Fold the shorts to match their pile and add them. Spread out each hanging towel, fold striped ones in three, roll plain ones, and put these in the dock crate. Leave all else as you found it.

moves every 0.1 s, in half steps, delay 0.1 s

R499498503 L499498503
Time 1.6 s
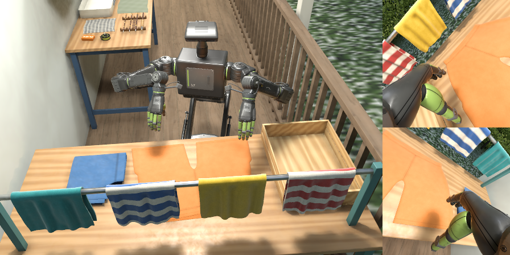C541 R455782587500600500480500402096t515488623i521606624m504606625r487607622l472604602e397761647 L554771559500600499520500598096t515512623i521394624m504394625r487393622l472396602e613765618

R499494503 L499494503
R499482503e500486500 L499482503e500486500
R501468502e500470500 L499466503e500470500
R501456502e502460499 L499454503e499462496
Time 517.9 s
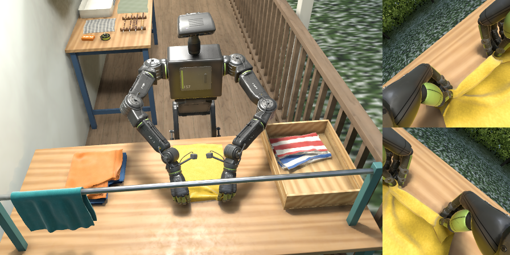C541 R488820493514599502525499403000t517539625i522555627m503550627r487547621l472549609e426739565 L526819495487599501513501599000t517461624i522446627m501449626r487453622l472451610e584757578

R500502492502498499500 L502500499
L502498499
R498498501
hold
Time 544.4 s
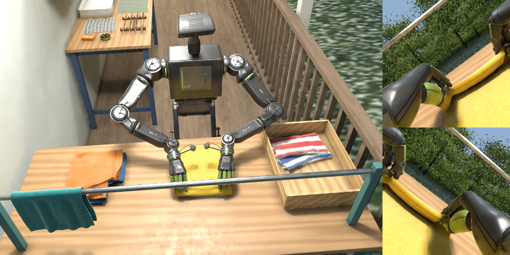C541 R485815506516577439518437425000t516539625i522555627m501553626r487547621l472549609e405764578 L527813509491578438508563577000t514450620i523441626m504440626r487448621l473447609e599778597

R499502517502500499500t505540478 L499504517502500499500
R499506517504500501500e499494498 L499508517
R498508515 L498510515504500501500
R499506511502500499500i497472487m504486493 L499508511
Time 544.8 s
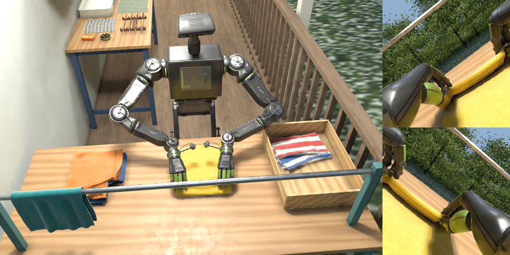C541 R485816509516579440518438423000t516539625i522555627m501553626r487547621l472549609e405763578 L527815512491579439508561578000t514450620i523441626m504440626r487448621l473447609e600779598

R500504506502500499500 L500504506502500499500
L499502504
R499500503t505541478
Ri497472487
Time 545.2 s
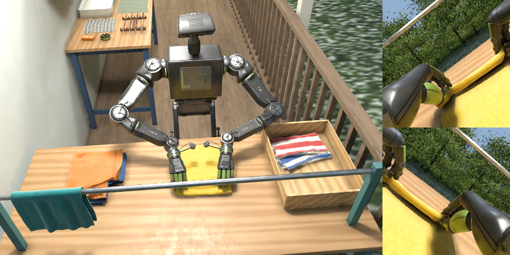C541 R485817510516579441518439423000t516539625i521555627m501553627r487547621l472549609e405764579 L527816512491579440508561579000t514450620i523441626m504440626r487448621l473447609e600780599

hold
Rt505541477
R500498500503500501500m504485492 L500500500503500501500
R500500500506498500500i496471486 L500502500506502500500
R501502497508498500500 L501502497508502500500
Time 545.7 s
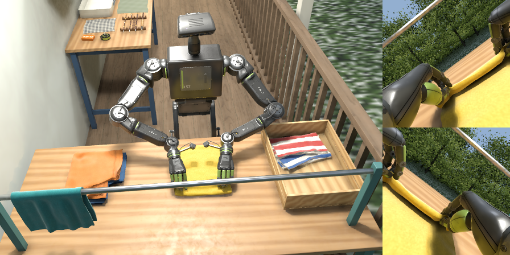C541 R485818510516580442518440422000t517539625i522555627m507554627r487547621l472549609e404763578 L527816512490580441508559580000t514451620i523441626m504440626r487448621l473447609e600779598

R501502497511498501500m496485492 L501506497511502501500
R501502497513498500500 L499506498511502501500
R500504500513498500500 L499506498511500501500
R500502500511500501500 L499504498511500501500
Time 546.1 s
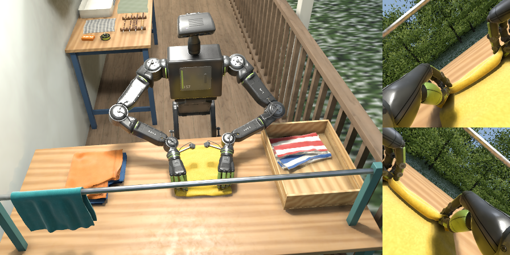C541 R485819509516585450520447417000t519539625i523555627m509554627r487547621l472549609e405761578 L527818512490585448510553584000t514451620i523441626m504440626r487448621l473447609e599777597

R500500500507500502500 L499504498508502500500e499486490
hold
R501500502502500499500 L501498502
hold
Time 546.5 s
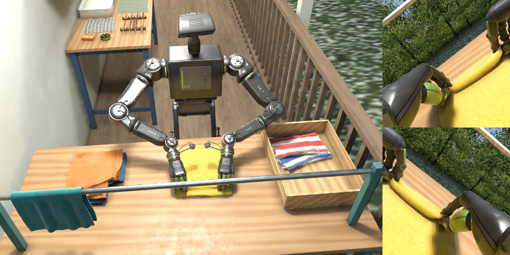C541 R485820509516587453520451415000t518539625i523555627m509554627r487547621l472549609e405760577 L527819511489587452510549587000t514451620i523441626m504440626r487448621l473447609e599775595

hold
R499496504504498501500t502541477i495472487 L499496503506498500500
R498494507511498501500t500529486i497483493m496492495r500506501l499506501 L497492505513498500500t504486492i497515493m500507496r500495501l499495500
R497494505515498500500t498503497i498502498m496505498r499515501l498515501 L495492506515500500500t502509501i498499498m500496498r500488501l499487501
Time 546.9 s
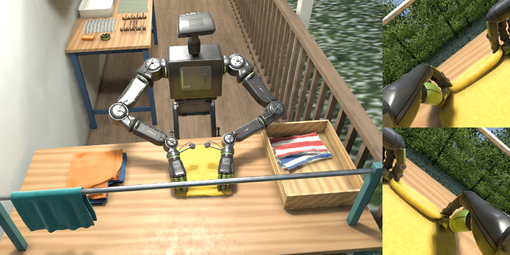C541 R485819510516588456521453414000t518539625i523555627m509554627r487547621l472549609e404758577 L527819512490589455509546588000t514451620i523441626m504440626r487448621l473447609e599774594

R499496504515500502500t497485499i499515499m497515499r499522500l499523500 L499494504515502500500t501526504i498488499m500489499r500483500l498482500
R499496503513500502500t497481500i498517499m498514499r501516500l501519499 L501494504513502502500t502529504i499486499m501488500r501488499l500488500
R499494504513498502500t497480500i498517498m498516499r501509499 L503494503513502502500t501525503r500491499l501492499
R499494504515498502500t499491500i499507499m499507499r501506500l501505499e505470490 L501496504515500500500t500509500i500495500m500497500r500494500l501495499
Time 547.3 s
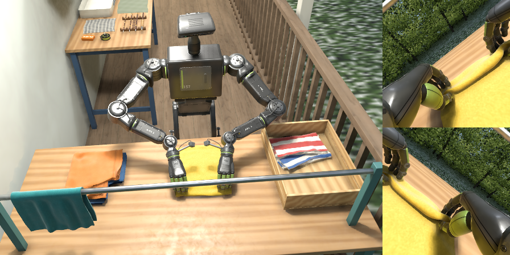C541 R485819510516593466521463410029t515525625i522569626m505568626r487568622l472571610e405754576 L526818513488593465510537593031t515475624i521430625m504429625r488432621l471430610e600770593

R499494504515498500500t500499500i500501500 L499496504515500500500t500501500i500500501
R499496504515500500500m500499500 L500496506515502502500
R497494505515500502500 L502494506515502502500i500501500l500499500
R499494509513498502500i500499500 L502494508513502500500e501476489
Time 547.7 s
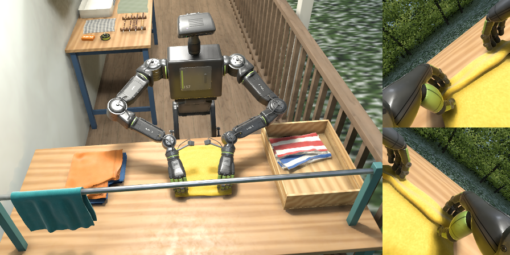C541 R484819512515596477522474406037t515521625i521573626m504573625r488573622l472575609e405749574 L527818514488596475511526596037t515479624i521428626m504427625r487427622l472426609e600767591

R499494511513498500500 L501494510513502500500
hold
R499496503503500501500
hold
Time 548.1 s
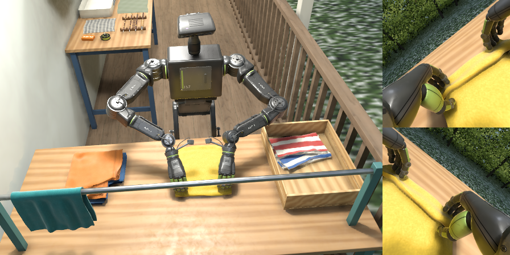C541 R484819513515598484523481405036t515521625i521572626m504572625r488573622l472575609e405746574 L527818515488598482512519597036t515479624i521428625m504427625r487427622l472425609e600764590

R501498502500500500500
hold
hold
R501494496t500495500i500506500m500506500r500506500l500506500 L499494498t500507500i500493500m500494500r500493500l501494500
R503490491t500484500i500516500m500516500r500514500l500516500 L500490492503500501500t500516500i500484500m500484500r500486500l501486500
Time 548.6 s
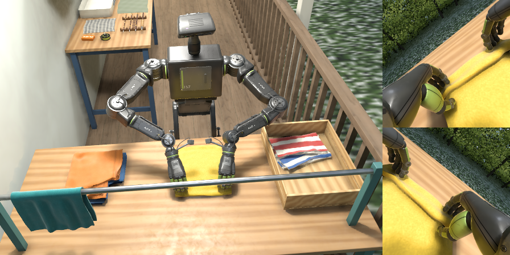C541 R484818513515598484523481405038t515520625i521573626m504573625r488574622l472576609e406746574 L527817515488598482512519597038t515480624i521427625m504426625r487426622l472424609e600764589

R505492488502500499500r500514500 L498492488r500486500
R503496489504500501500r500510500 L500496487504500501500r500490500
R501498489506500500500 L501498489504500501500m500497500
R501500489506500500500 L501498489504500501500
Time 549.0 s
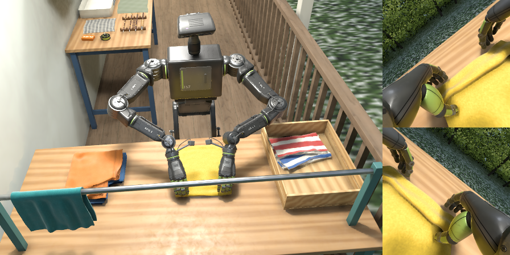C541 R485818510515598487523484404067t515505625i521588626m504588625r488588622l472591609e408745572 L527817512487598486512516598067t515494624i521412625m504412625r487411622l473411609e598763588

R500502492506498500500 L501500489506500500500
R500502494506498500500 L500500492506500500500
R499500496506500500500 L501500496506502500500
R502500499506500500500 L500502500506502500500
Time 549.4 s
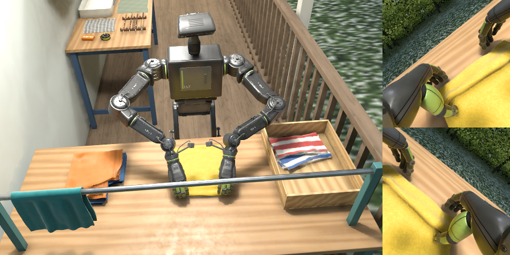C541 R485819508515599492524489404068t515505625i521588626m504588625r488589622l472591609e410743571 L527817510487599491512511599068t515495624i521412625m504412625r487411622l473411609e597761586

R500500500507500502500 L500502500506500500500
R500500500507500502500e513486494 L500500500506500500500
R500502500506500500500 L502500499508500500500
R500502500506500500500 L500502500506500500500
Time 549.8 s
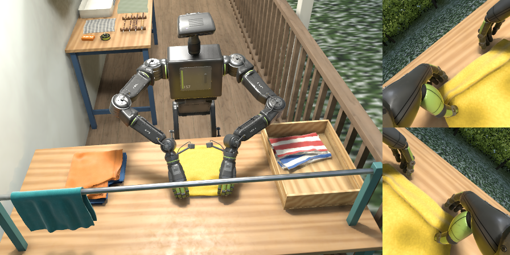C541 R485819508514599497524494403068t515505625i521588626m504588625r488589622l472591609e412741570 L527818510487599496512506599068t515495624i521412625m504412625r487411622l473411609e595760585

R500502500506498500500 L501502502506500500500
R500500500506498500500 L501502502506502500500
R499502503506500500500 L500500500506502500500
R501502502506500500500 L500502500506500500500
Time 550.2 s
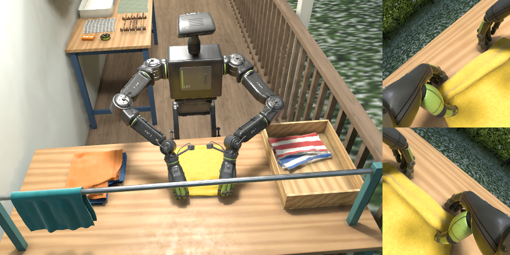C541 R485821508514599503525500403068t515505625i521588626m504588625r488589622l472591609e413740570 L527819510487599502513500599068t515495624i521412625m504412625r487411622l473411609e594760584

R500502500506500500500 L501502502506500500500
R500502500506500500500 L501502502506500500500
R501502502507498502500 L501502502506500500500
R501500502507498502500 L499502503506500500500
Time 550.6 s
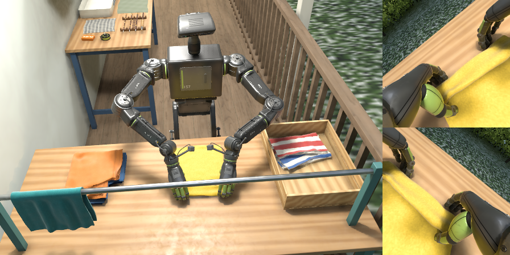C541 R485821508513599509526505404068t515505625i521588626m504588625r488589622l472591609e415740569 L527820510486599507513495599068t515495624i521412625m504412625r487411622l473411609e593760583

L501500502504500501500
R499498503
hold
L499496503
hold
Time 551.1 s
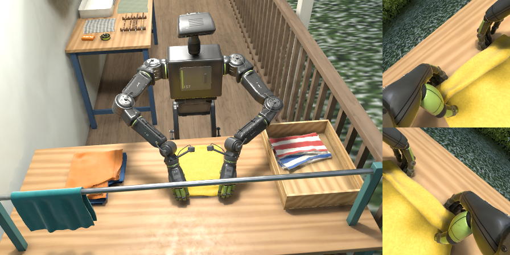C541 R485821508513599510526506404068t515505625i521588626m504588625r488589622l472591609e415740569 L527820510486599508513494599068t515495624i521412625m504412625r487411622l473411609e592759583

hold
R499500503497502499500t500505500i500495500m500494501r500495500l501495500 L500500500498500501500t500492500i500507500m500506500r500506500l499504501
Rt500511500i500489500m500488501r500489500l501488500 L500502500496502499500t500486500i500513500m500512500r500512500l499513500
R501500502496500499500t500511500i500489500m500488500r500489500l500488500 L498502501i500512500m500512500r500512500
Rt500511500i500488500m500487500r500488500l499489500 L498500501496500501500t500489500i500512500m500512500r500512500l500510499
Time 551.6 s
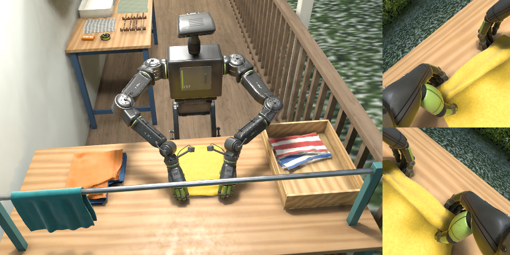C541 R485822508513599508525505403054t515512625i521581626m504580626r488581622l473581609e415740569 L527821510486599507514495599050t515486624i521421625m504420625r487419622l472420610e592760583

R500500500498500501500t500510500i500488500m500487500r500488500l500488500 L499500498t500491500i500512500m500512500r500512500l500510500
R501500497t500510500i500488500m500493500r500489500l500495500 L501500497t500491500i500507500m500511500r500511500l500506500
R503498495t500510500i500494500m500494500r500494499l500495500 L498498494t500492500i500505500m500505500r500506500l500505500
R502498493t501506499i500495499m500496499r500492499l500493500 L498498494t500497500i500503500m500503500r500503500
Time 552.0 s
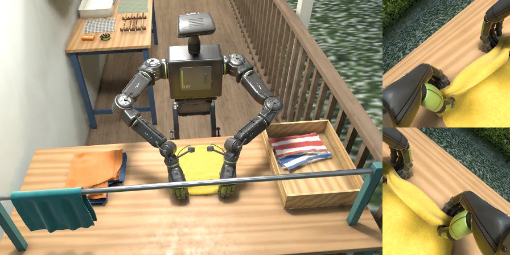C541 R485822507513599507525503403027t515525625i521566626m504567626r488567622l472570609e415741569 L527821508486599505514497599026t516474624i521433625m504434625r487434622l472431609e592760583

R502498493t502520493i499487496m501490497r500492500l500490500 L498496492502500499500i500501500m500501500r500502500l500503500
R502498493502500499500t503532487i499480493m501487496r500492500l500491500 L498496492t501488497i500508498m500505499r500506500l500506500
R502496493t502523491i499486495m500491497 L500496492502502499500t502474491i499514495m500508497l501506500
R502496493503500501500t501512496i500492498m500495499r500497500l500497500 L500498492504500499500t502472490i499515495m501509497r500505500l501505500
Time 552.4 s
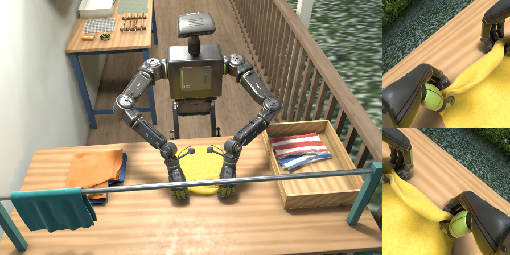C541 R485822505513599508525504403006t516537621i520558623m504559624r488559622l472560609e417741568 L526821507486599507514495599016t516468623i521438625m504436625r487438622l472436609e590760582

R502498493504500501500t500507498i500494499m500497499r500497500l500497500e515496495 L500498492504500501500t501484494i500509497m501506498r500503500l500503500
R502498493t500503500i500496500m500497500r500497500 L500498494t500492497i500505499m500504499r500503500l500502500
R503498495503500501500t499502500r500497500l500497500 L500498494502500499500t500496499i500503500m500503500l500502500
R503496495504500501500t499500500i500497500m500497500r500497500 L499498496504500499500t499498500i500502500m500502500r500502500l500502500
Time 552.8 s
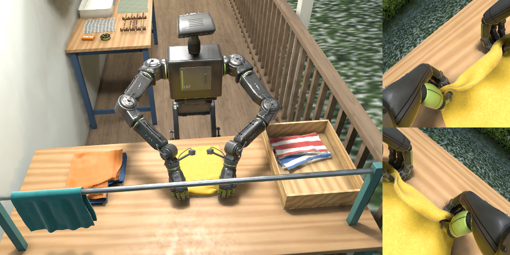C541 R486822503513599510525507403008t516535623i521559625m504558625r488555622l472557609e420740567 L526821505486599509514493599009t516463622i521440624m504439624r487442622l472440609e588760581

R501498496t499500500l501498500 L499498496504500501500t499500500i500502500r500502499l500502500
R499498496502500499500t499500501i500498500r500498500 L499498496504500501500t499500500m500502500l500502500
R500498500502500499500t499500501 Lt499501500i500501500r500502500
R501498502m500498500l500499500
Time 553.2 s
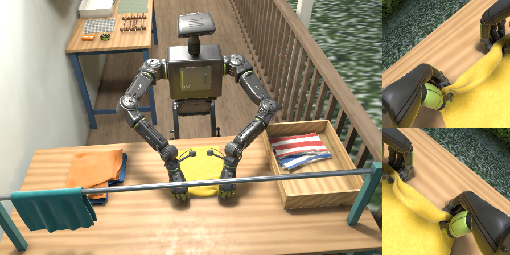C541 R486822502513598513525509404010t516532624i521558625m504557625r487553622l473555609e421741567 L526821504486598513514489598012t516467623i521440625m504439625r487443621l472442609e586760580

Rr500498500l500498500 Lt499501501m500501500
Rm500498500 Li500500501
Ri500498500m500498500l500498500
Rr500499500 Lm500501500r500501499l500501500
Rt500504499i500497499m500497499r500499500 Lt500496499i500502499m500503499r500502499l500502500
Rt500509498i500495499m500496499r500498500l500499500 Lt500492498i500505499m500504499
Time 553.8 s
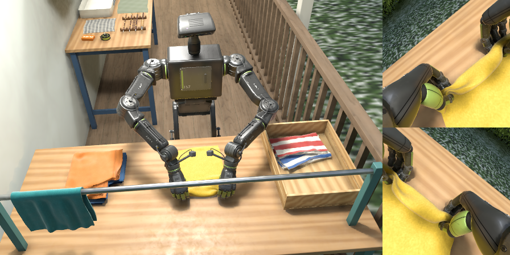C541 R486822502513598513525510404009t515531625i521556625m504555626r487551622l472552609e421741567 L526821504486598513514489598012t515468624i521441625m504441625r487445621l472444609e586760580

Rt501513496i500493498m501495498 L501498502t501488497i500507498m500505499
Lm500504499
Rt501513496i500493497m501495498l500499500 Lt501489497m500504499r500502500l500501500
Li499506498
R501496502i499494498 L501496502t500489496m500504498l500501500
hold
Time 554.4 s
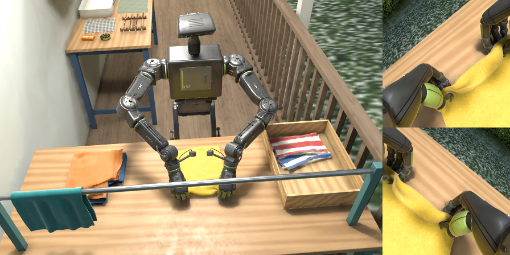C541 R486822502513598513525510404007t516533624i521555625m505554626r487549622l472551609e421741567 L526821504486598513514489598009t516466624i521443625m504442625r487447622l472445609e586760580

hold
L499498503
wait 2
R499496503494500502500 L501496504494500500500
R499494503487500500500 L501494504487500500500e512496505
R497490505483502499500 L502492506481498500500t501489497
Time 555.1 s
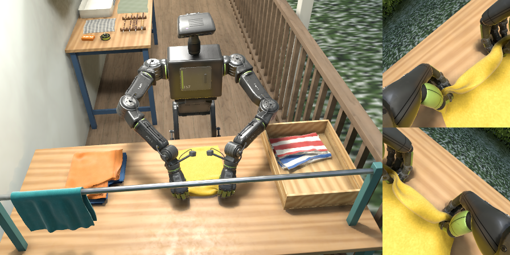C541 R486822502512599510526507404007t516533624i520555625m505554626r487549622l472551609e420740567 L526820504486599510514493599008t515466624i520443625m503442625r487447622l472446609e588759580

R498490507477502499500 L500490506477498499500
R499490509474502498500 L501492510474498498500
R499492509474502498500 L500490508474498498500
R498492507475502499500 L500492508474498498500
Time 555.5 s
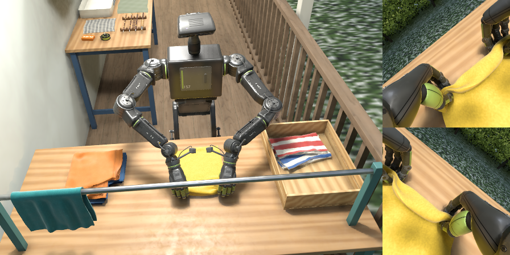C541 R486820502514599493524490403007t516533624i520556626m505555626r487549622l472551609e414742569 L527819504487599492513510599008t516465624i521442625m503442625r487447622l472446609e593761584

R497492505475502499500e480528510 L500494508472498498500
R498494507472502498500e484530509 L501494510473498500500
R499494509472502498500 L501492510475496499500
R497492509472502498500i500492497 L502492512474496498500
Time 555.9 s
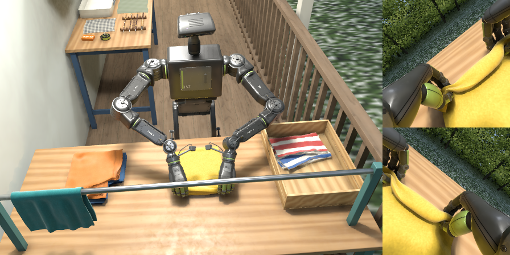C541 R486819503515595474523471407006t516534624i520556626m505555626r487549622l472551609e410749572 L527817505488595472512529595008t516464624i521442625m503442625r487447622l472446609e596767588

R497494511472502498500 L500494513472498498500
R497498511472502498500 L501498510472498498500e505530522
R497498511474504498500 L501500510472498498500e502528520
R498500513474504498500 L500500513472498498500
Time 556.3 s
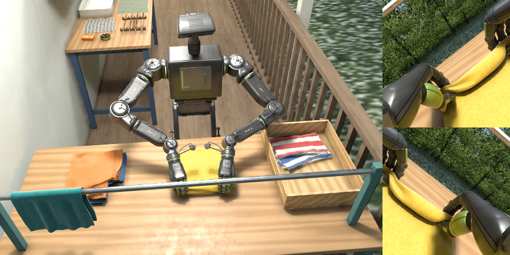C541 R485817504516588455520452414006t516535624i521557626m505555626r487549622l472551609e407757575 L527816506490588453510548587007t516464623i521442625m503442625r487447622l472446609e598774593

R498502513472502498500 L500502515475498499500
R500502513472502498500 L500502513475498499500
R498504513474502498500 L498502513472498498500
R499504511479502498500 L500504513477498499500
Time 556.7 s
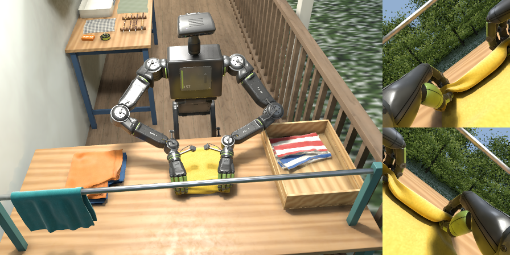C541 R485817506516577438518436425006t516535623i521557626m504555627r487549622l472551609e406765578 L527816508491577437509563577007t516464623i521442625m503441626r487447622l472446609e597782598

R499502509483502499500 L499502509485498498500
L499500504491498499500
hold
R501498502
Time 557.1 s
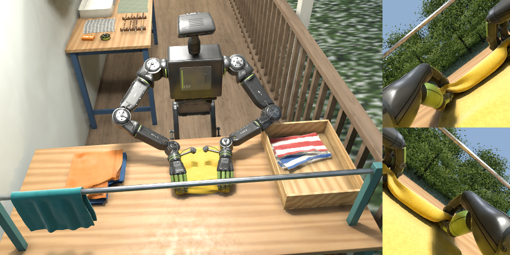C541 R485818507516571431516429431006t516536623i521557626m504555627r487549622l472551609e407768579 L526817509492570429509571570007t516464623i521442625m503441626r487447622l472446609e597785600

hold
hold
R499500504498500501500 L501500504
R500502506496500499500 L502502506498500501500
R500504508494498500500 L500504508494500502500
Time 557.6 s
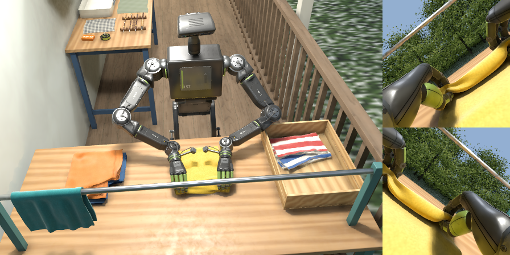C541 R485818507516570431517429432006t516536623i521557626m504555627r487549622l472551609e407769579 L527817509492570429509571570007t516464623i521442625m503441626r487447622l472446609e597785601

R500504513493498498500 L500504513494500500500
R498500515e501504502 L499506517496500499500
R503496503500500500500e502500499 L503498503
hold
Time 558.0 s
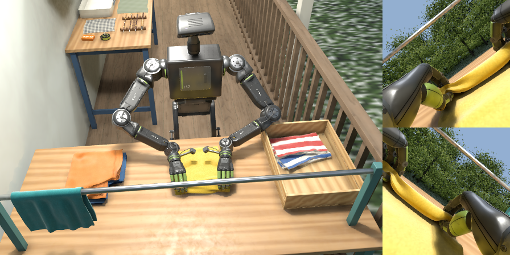C541 R485819509517568428516426434006t516536623i521557626m504555627r487549622l472551609e407770580 L527817509493568427509574567007t516464623i521442625m503441626r487447622l472446609e597785601

L503498501
hold
hold
L503498501500500500500
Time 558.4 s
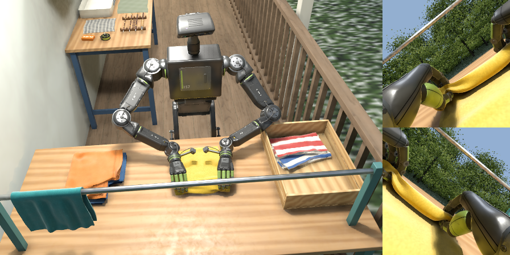C541 R485819508517568429517427434005t516536623i521557626m504555627r487549622l472551609e407770580 L527816509492567426509574566007t516464623i521442625m503441626r487447622l472446609e597785601

Le500494494
hold
Le501486489
R498498501
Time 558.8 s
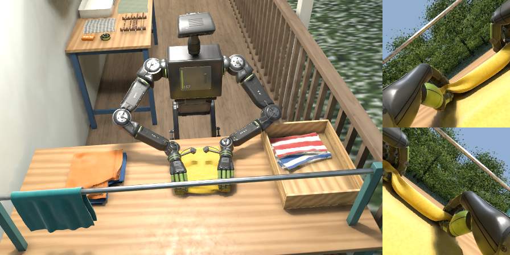C541 R486819509517568429517427434005t516536623i521557626m504555627r487549622l472551609e407770580 L527816509492567426509574567007t516464623i521442625m503441626r487447622l472446609e597784600

hold
hold
hold
hold
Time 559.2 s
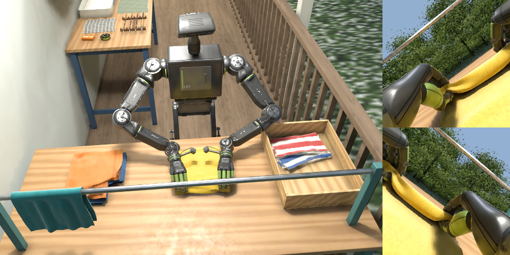C541 R486819508517568429517427434005t516536623i521557626m504555627r487549622l472551609e407770580 L527816509492567426509574567007t516464623i521442625m503441626r487447622l472446609e597783600

Le501490491
Le502472479
Le501460470
Le498458467
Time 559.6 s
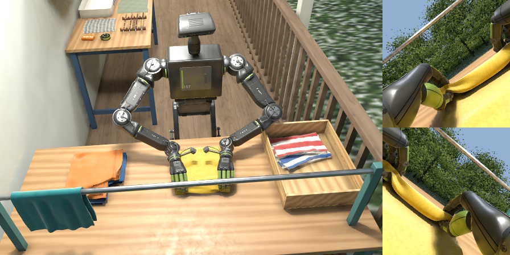C541 R485819508517568429517427434005t516536623i521557626m504555627r487549622l472551609e407770580 L527816509492567426509574566007t516464623i521442625m503441626r487447622l472446609e597778596

Le496458468
Le494456468
Le490458469
Le492470480
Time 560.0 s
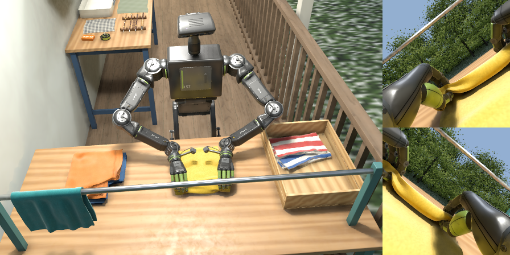C541 R486819508517568429517427434005t516536623i521557626m504555627r487549622l472551609e407770580 L527816509492567426509574566007t516464623i521442625m503441626r487447622l472446609e596769589

hold
hold
L501498502
hold
hold
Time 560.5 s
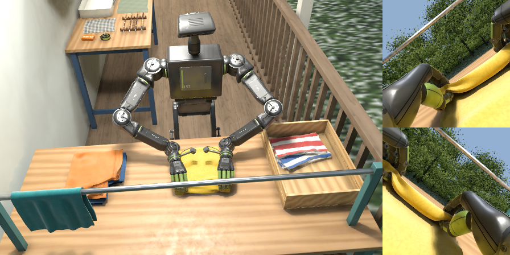C541 R486819508517568429517427434005t516536623i521557626m504555627r487549622l472551609e407770580 L527816509492567426509574567007t516464623i521442625m503441626r487447622l472446609e596767588

L501498502
L499502503
R499498503 L499506504502500499500
R497498505501502502500 L498506507504500501500
R498498507 L499504511
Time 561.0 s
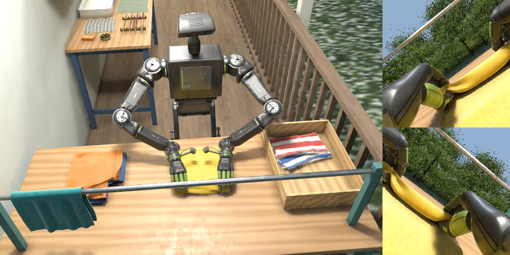C541 R485819509516569429517427434006t516536623i521557626m504555627r487549622l472551609e407770580 L527817510492568428509573568007t516464623i521442625m503441626r487447622l472446609e596768588

R499498509502500499500 L498502513
R499498511 L498500515502500499500
R499498511 L498498515
R500498513 L500498515
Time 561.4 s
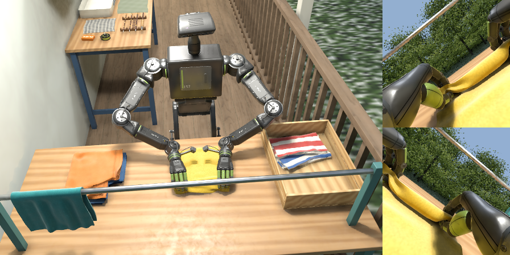C541 R485819510516569430517428433006t516536623i521557626m504555627r487549622l472551609e406770581 L526818512492569428509572569007t516464623i521442625m503441626r487447622l472446609e596768589

R500498513 L500500515
R499498511 L500498513
R499498509 L499498511
hold
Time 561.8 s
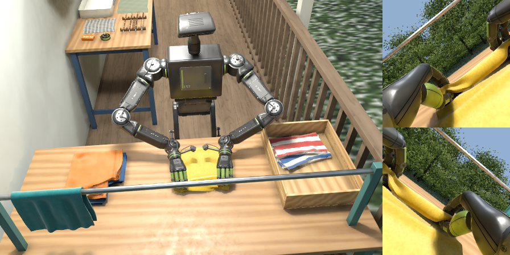C541 R485819512516569430517428433006t516536623i521557626m504555627r487549622l472551609e405770581 L526818515492569428509572569007t516464623i521442625m503441626r487447622l472446609e597769590

R499498504
L501498502
hold
hold
R499496498 L500496500
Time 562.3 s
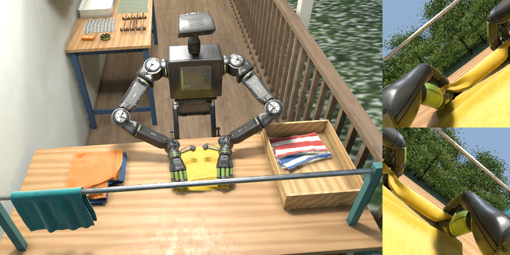C541 R485819513516569430517428433006t516536623i521557626m504555627r487549622l472551609e405771581 L526818515492569428509572569007t516464623i521442625m503441626r487447622l472446609e597769590

R500496494 L501496496
R501494489503500501500 L501494489503500501500e497488490
R502492485506500500500 L502492485505500503500
R501490483506500500500 L502490485504500501500
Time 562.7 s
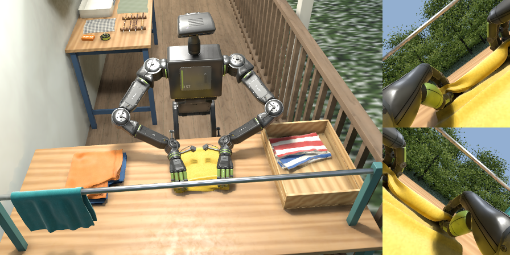C541 R485819510516571431517430431006t516536623i521557626m504555627r487549622l472551609e405770580 L526817512491571430508571570007t516464623i521442625m503441626r487447622l472446609e597767589

R502488485504500501500 L502492485506500500500
R502488485504500501500 L502490485
R501490483e505484490 L501488483502500499500
R499490484502500499500 L501490483502500499500
